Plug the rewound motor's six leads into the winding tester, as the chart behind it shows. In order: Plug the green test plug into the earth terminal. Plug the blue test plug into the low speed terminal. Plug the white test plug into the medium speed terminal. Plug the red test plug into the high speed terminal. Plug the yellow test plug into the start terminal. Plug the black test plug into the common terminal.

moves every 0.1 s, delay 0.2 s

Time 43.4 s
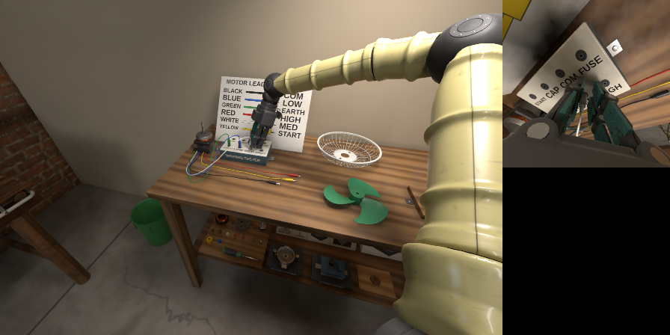C537 R504609433470595490532500405025e599516354 E479537

hold
hold
hold
R503493501501500500505
R506485502
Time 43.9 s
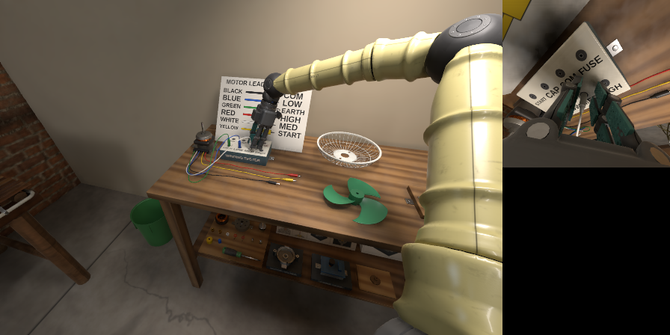C537 R504609433470595490532500405025e598517354 E479537

R511475502500501496500
R514469501500502490500
R516470496501503486500
R518474491502503483500
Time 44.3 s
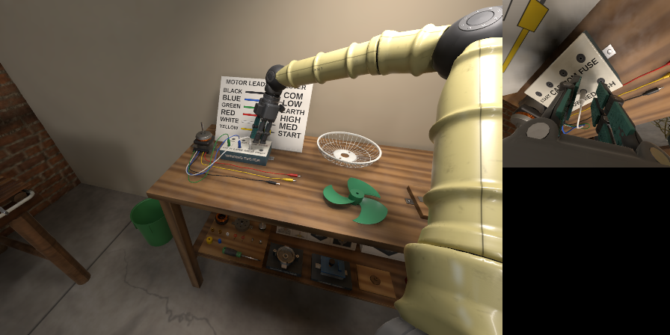C537 R508602434474596491531500405030e599514352 E479537

R520483486502504481500
R519490483502504481500
R517495482501504481500
R516496481501504480500
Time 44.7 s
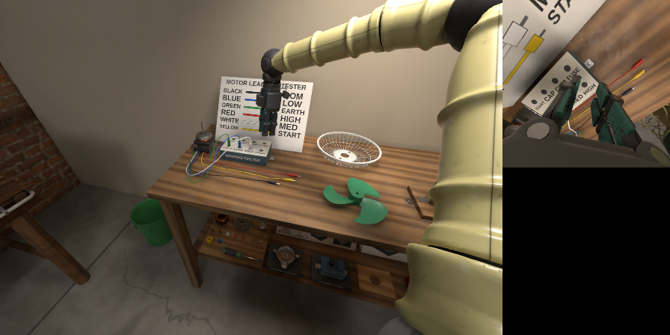C537 R516593430497600495525495403030e593501346 E479537

R515497482502504480500
R514497482502504481500
R514498482501504481500
R513498483501505481500
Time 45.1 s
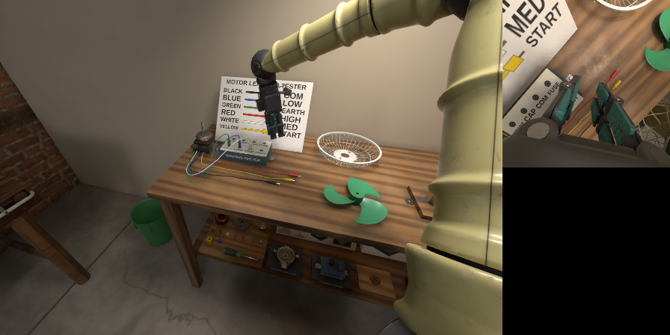C537 R523591422524597497517492402030e583490340 E479537

R512498484501504481500
R512498483502504481500
R513501483502504481500
R512502483501504481500
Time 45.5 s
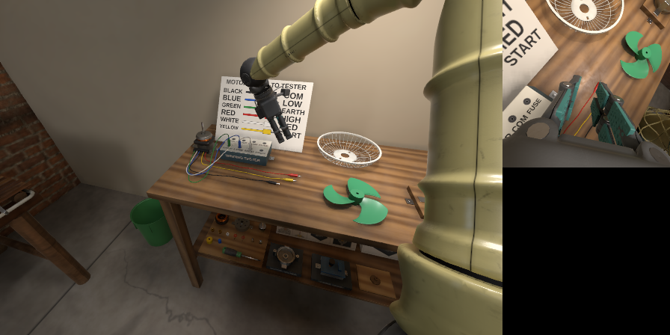C537 R529590415549587496509491401030e569483336 E479537

R512505484501504481500
R512508484501505481500
R510513485501505481500
R508517487502504481500
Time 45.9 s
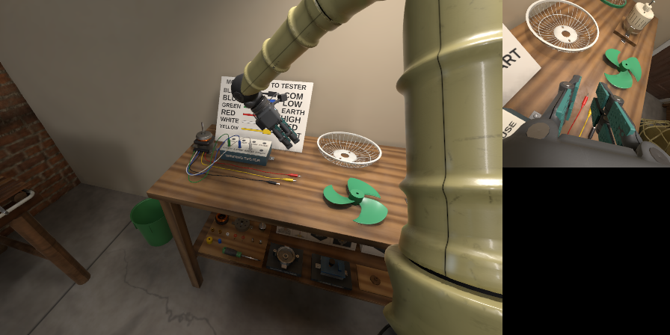C537 R535592408570571494500492400030e554479334 E479537

R506522489502504481500
R503526492501504481500
R500532495501504481500e453533524
R497535498502503483500
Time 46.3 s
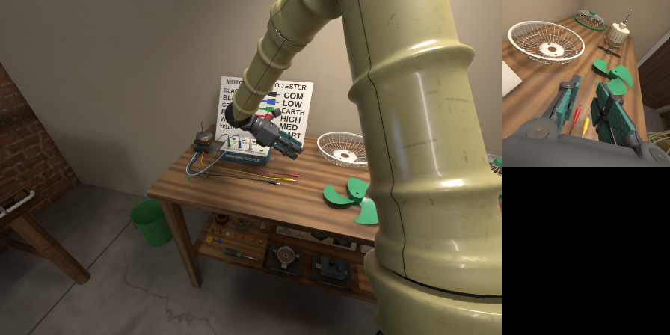C537 R538600403587549491491496400030e535483337 E479537

R498530499501502489500
R499523499
R500514499
R500508500
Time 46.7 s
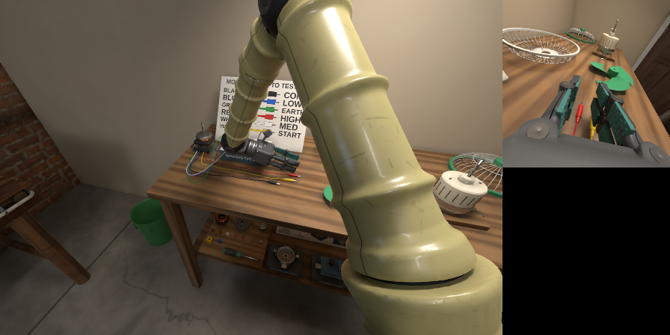C537 R538614402594531487487500401030e518497346 E479537

R499504500
hold
hold
R501499499
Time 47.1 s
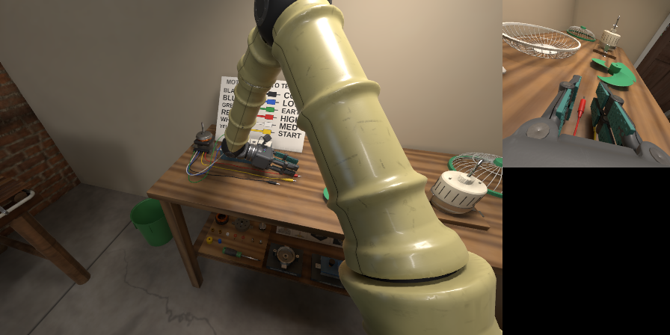C537 R537618402594531487487500401030e516501349 E479537

hold
hold
hold
R499502500500500500491
R499505500
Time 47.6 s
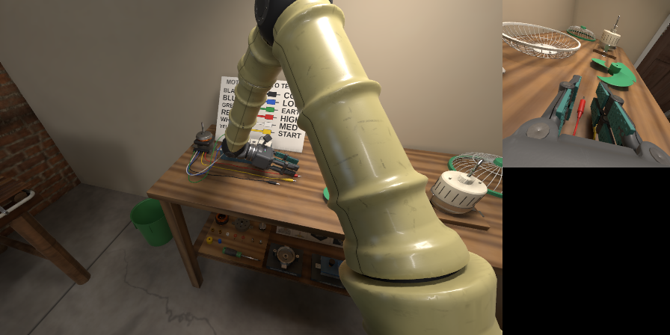C537 R538617402594531488487500401030e516500349 E479537

R500507499
R500508499
R500506499
R500505500
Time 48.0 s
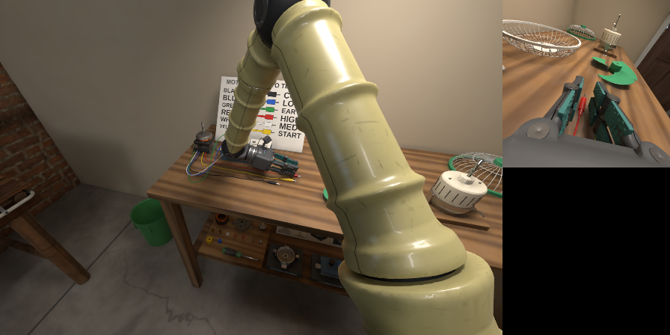C537 R538619402594531487487500401021e516502349 E479537

R500503500
R500502500
hold
hold
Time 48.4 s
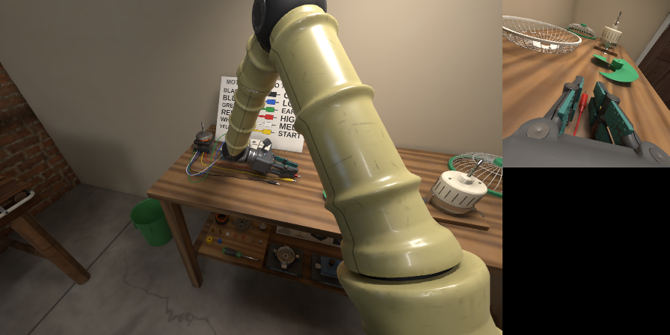C537 R538622402594531487487500401020e515503350 E479537

R500501500500500500479
R500500500
hold
hold
hold
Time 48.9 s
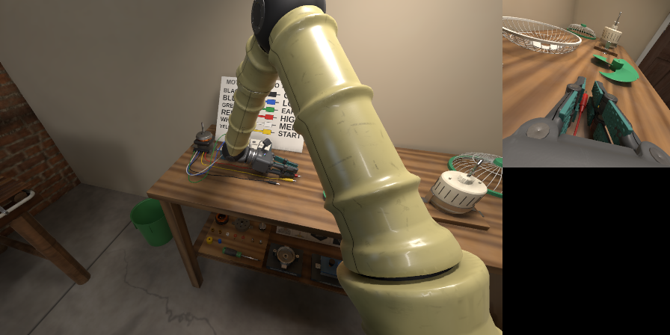C537 R538622402594531488487500401011e515503351 E479537

hold
R499493499500499501500
R498485499500499504500
R499477500499498509500
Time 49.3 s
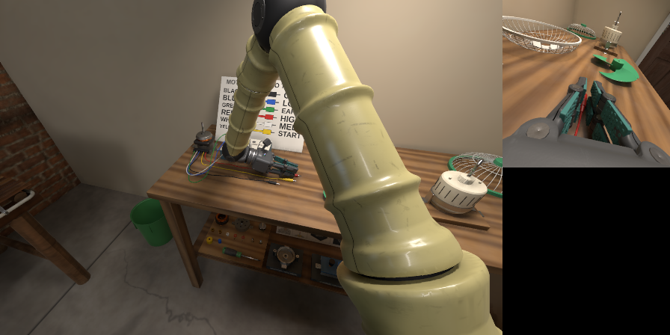C537 R538622401594531488487500401011e515503350 E479537

R500473501499497514500
R501472501499496517500
R500473501498496518500e553470480
R498475503498496519500
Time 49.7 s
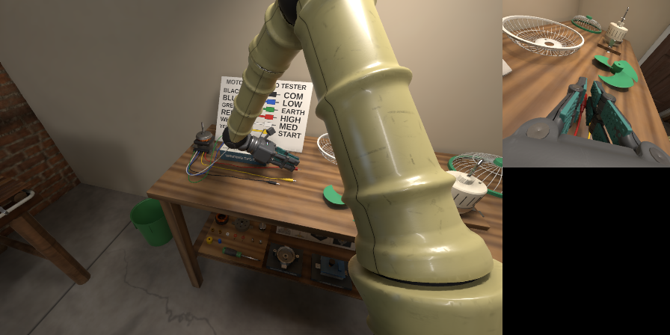C537 R537612402589545491492497400011e524493345 E479537

R498478505498496519500
R498480506498496519500
R496482508498496519500
R494485510498496519500
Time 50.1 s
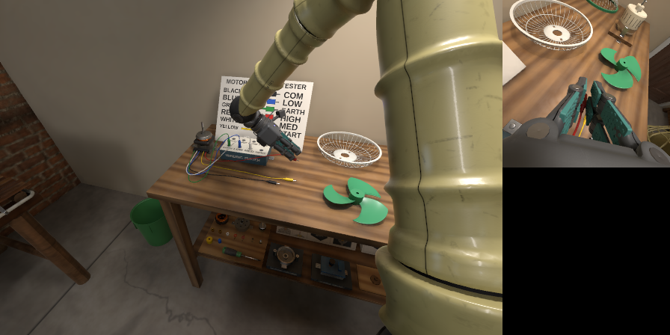C537 R536601403573568495499493400011e546482336 E479537

R493487511498496519500
R492489511499496518500
R492491512499496519500
R490494514498495519500
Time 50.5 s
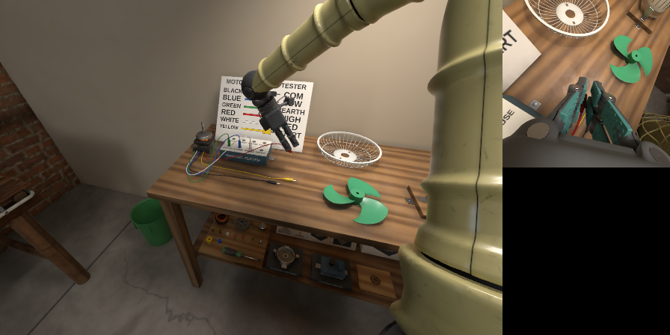C537 R534594408551586496508491401011e568480332 E479537

R490496515498496519500
R488498515499496519500
R487498515499496519500
R487499516498496519500
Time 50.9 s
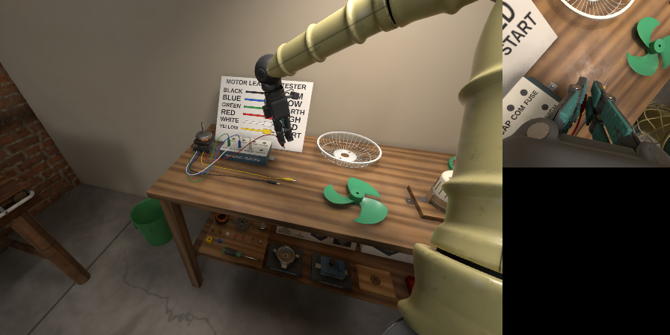C537 R530592414526597497517492402011e585485333 E479537

R486500517498496519500
R485501518499495519500
R484502518499495519500
R482508519498496520500
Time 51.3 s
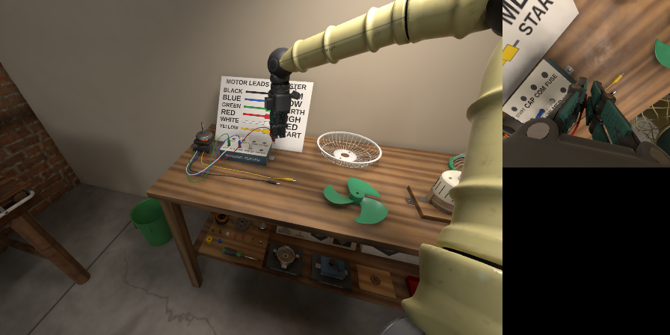C537 R524591421499600495525495403011e599495337 E479537

R482515519498497519500
R488521513499498513500
R494522505500499506500
R497516501
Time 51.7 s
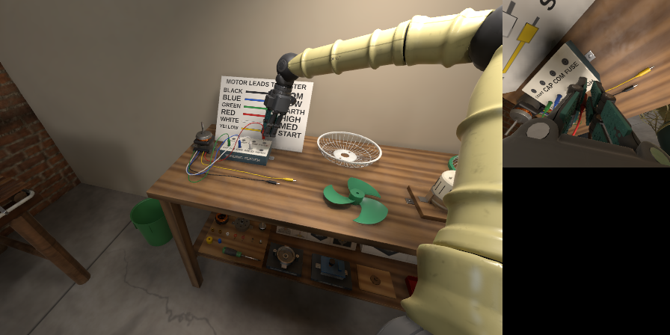C537 R516595429472596491531500405011e607509344 E479537

R499510500
R500505499
hold
R498500499
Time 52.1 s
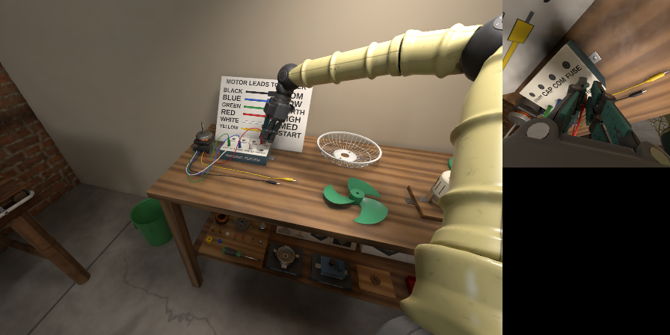C537 R516602430470595491532502405011e609514347 E479537

hold
hold
R501499500
hold
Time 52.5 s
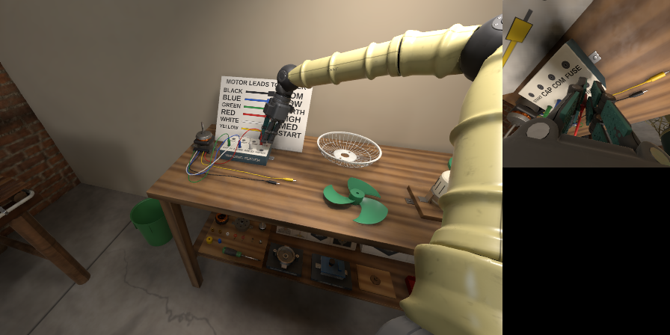C537 R515602430470595491532502405011e608514347 E479537

hold
hold
R500503500
R500506500500500501500
R500507500
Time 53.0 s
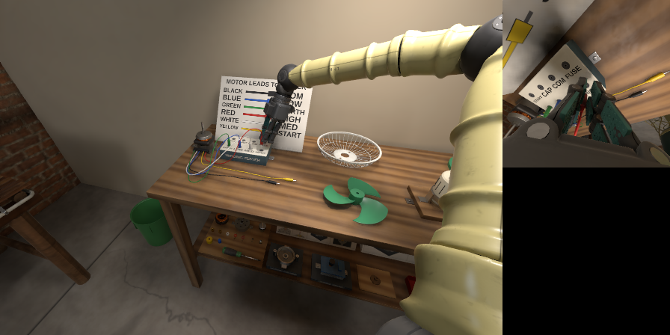C537 R516602430470595491532502405011e608514347 E479537

R500506500
R500506500
R500505499
R500505499
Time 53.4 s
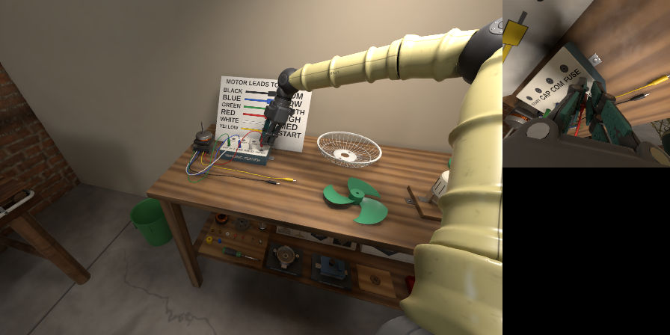C537 R516605430469595491532502405011e609515348 E479537

R499505500
R500506500
R500507500
R500509500
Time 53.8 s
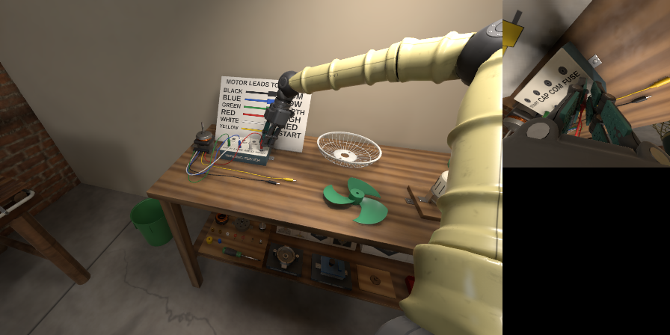C537 R516607430468594491532502405011e609516348 E479537

R500508500
R500509500
R500510500
R500510500
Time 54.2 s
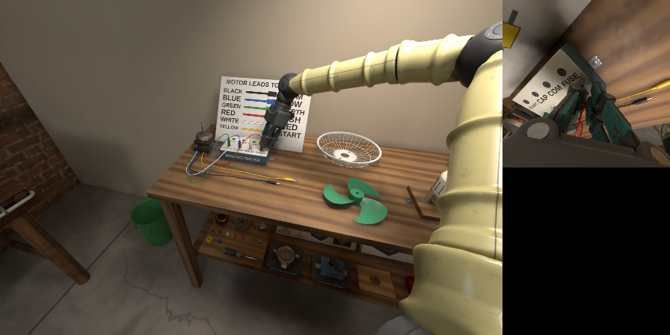C537 R516608431468594491532502405011e609517349 E479537

hold
hold
R500502500
R500499500
R500498500
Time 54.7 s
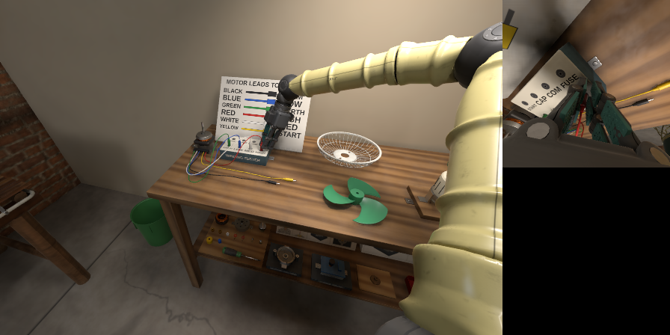C537 R516609431468594491532502405011e610518349 E479537

hold
hold
R500499500500500500514
hold
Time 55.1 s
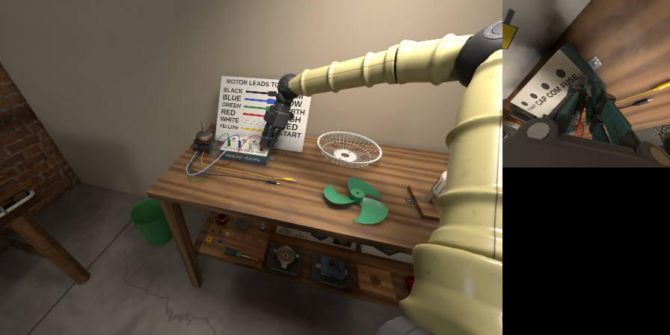C537 R516609430469595491532502405011e609517349 E479537

hold
R499500499
hold
R498500500
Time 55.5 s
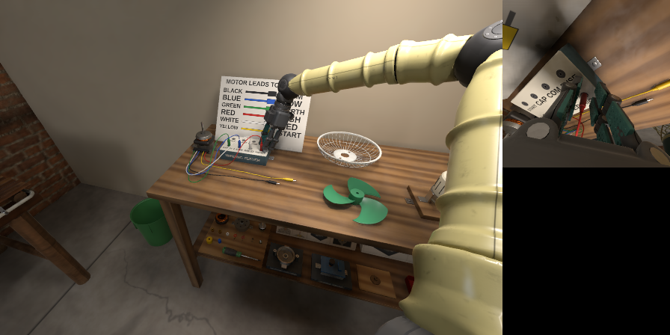C537 R516609430469595491532502405025e609517349 E479537

hold
hold
R500499499
R501499499
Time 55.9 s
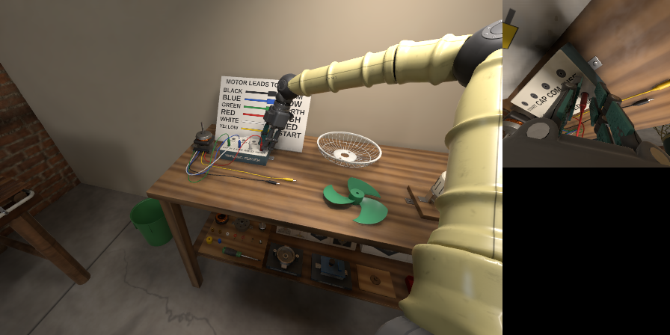C537 R516609430469595491532502405025e609517349 E479537

hold
R500499500501500500505
R503493500
R506486501500500499500
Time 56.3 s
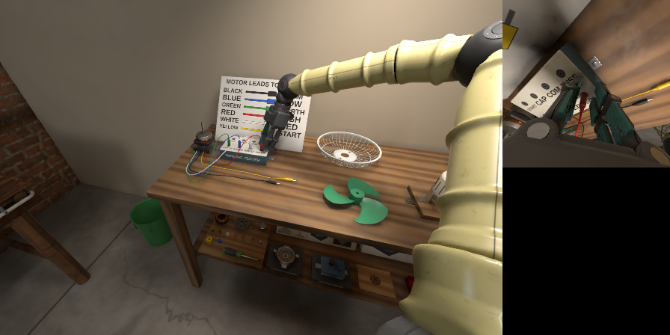C537 R516609430469595491532502405025e609517349 E479537

R509476502500501495500
R511471501500503490500
R512470495501504485500
R514474490501504482500
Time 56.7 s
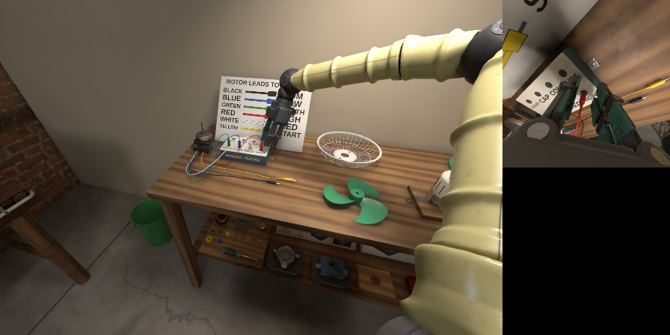C537 R518603431471595492532501405030e609514347 E479537

R513482485501505481500
R511489481500505481500
R509494479500505481500
R507496478501505481500
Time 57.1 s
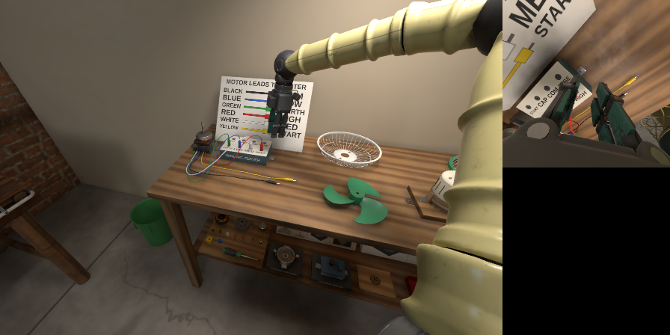C537 R524593427494600495525496403030e601501341 E479537

R506497479501505481500
R506498479500505481500
R506498480500505481500
R506498480500505481500
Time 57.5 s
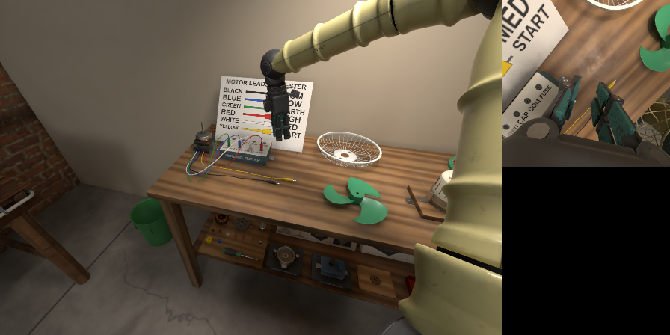C537 R528591418520598495516492402030e588489336 E479537

R505499480501505481500
R504501481501505481500
R504502481500505481500
R504504482500505481500
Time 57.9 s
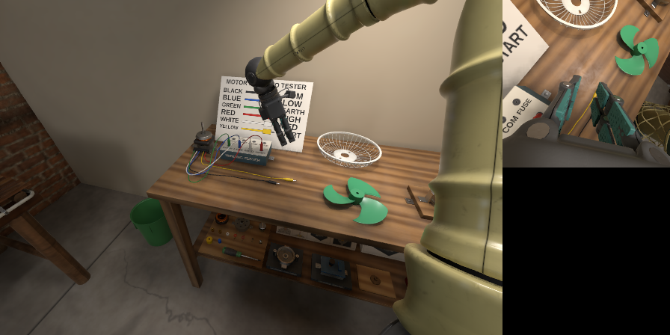C537 R531590410545589494506490401030e572481333 E479537

R504508483501505481500
R503511483501505481500e456503506
R502514485500505481500
R502517487500505482500
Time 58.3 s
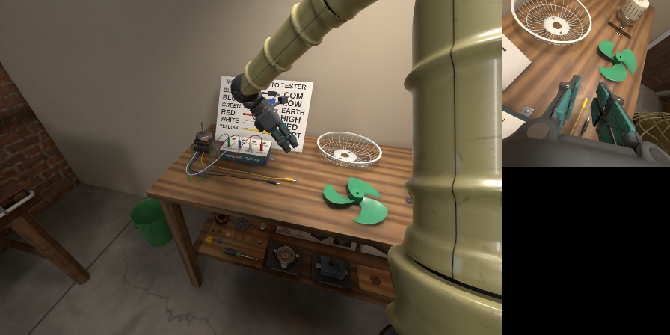C537 R533593402567573490496491400030e553478332 E479537

R500521490501505482500
R498524492501505482500
R496528496500505482500
R496530498500505483500e444536518
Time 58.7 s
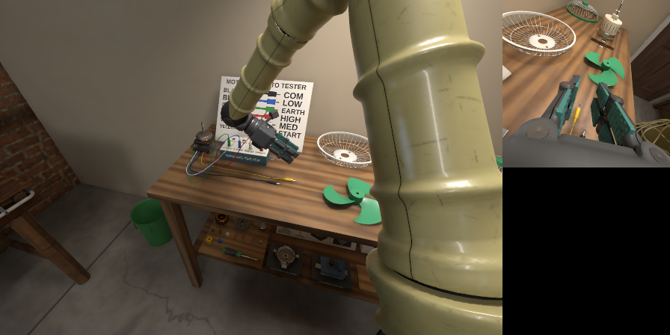C537 R533600396584553485486495401030e533483337 E479537

R497528499501503488500e449530509
R498522499e468520505
R500514500500500499500
R500508500
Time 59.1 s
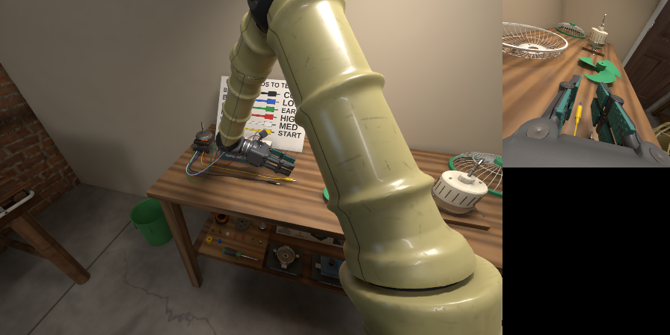C537 R532613395593532479479500402030e511497343 E479537

R499504500
hold
hold
R501500500
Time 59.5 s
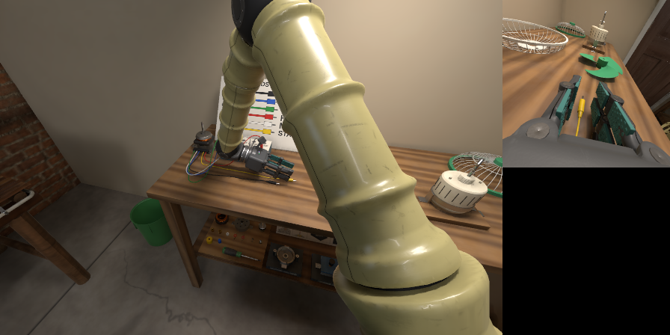C537 R532617395593531479478500402030e507500345 E479537

hold
hold
hold
R500502500500500500489
R500505500
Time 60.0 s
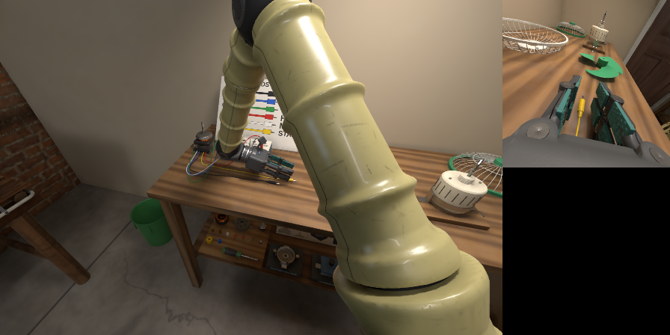C537 R532617395593531479478500402030e508500345 E479537

R500507500
R499508500
R499506499
R500505499
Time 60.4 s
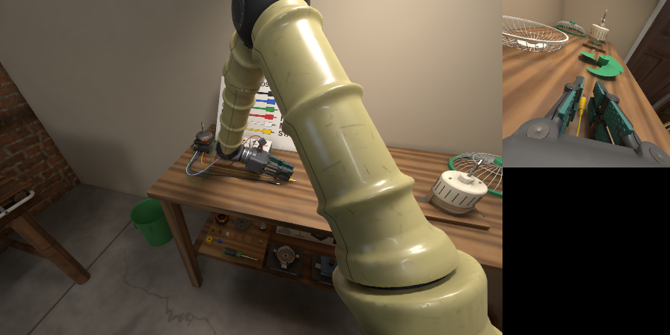C537 R532619395593531479478500402019e507501346 E479537

R500503500
R500502500
hold
hold
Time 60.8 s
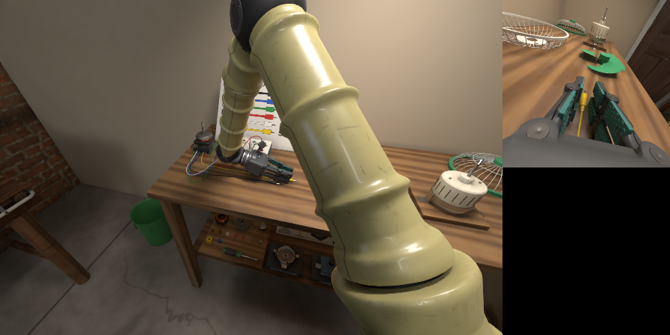C537 R532621395593531479478500402019e507503347 E479537

R500501500500499500481
R500500500
hold
hold
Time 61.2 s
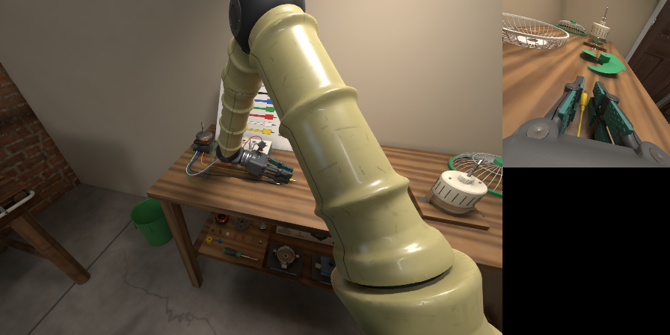C537 R532622395593531480479500402014e506503347 E479537

hold
hold
R499493500
R498483500500500502500
R498469500500499507500
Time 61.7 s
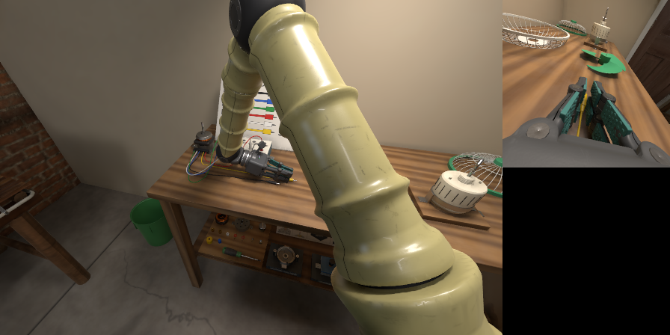C537 R532622395593531480479500402011e506503347 E479537

R499459500500497512500
R499454502499496515500e544457474
R497454504498496517500
R493459509499496518500
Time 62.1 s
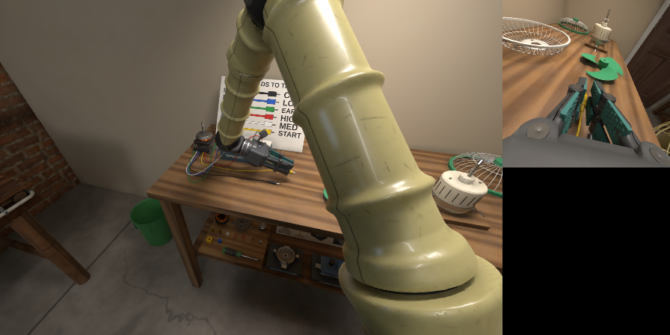C537 R531610395590540483482498402011e514492340 E479537

R490465513499496518500
R486473518499495518500
R484481523499495519500
R482488526499495518500
